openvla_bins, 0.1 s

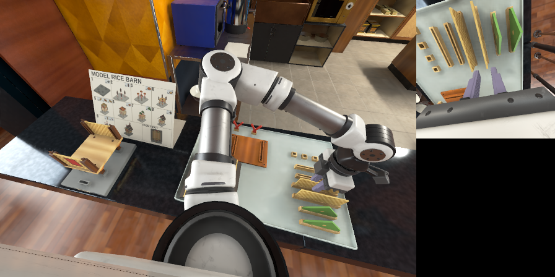R 352 147 527, 0 61 79, -25 77 -59, 24. Base. Head 8 52. Camera 650, 0 -61 -79

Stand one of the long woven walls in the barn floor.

141 135 130 128 128 128 56 128 128 128 128 128
